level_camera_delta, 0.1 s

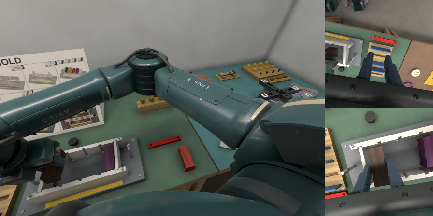R -287 358 161, -9 95 29, 96 0 30, 32. L -420 222 4, 0 100 1, -96 0 -29, 24. Base. Camera 465, 0 69 72, 100 0 0

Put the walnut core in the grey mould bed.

R500507500500500500468 B500500500
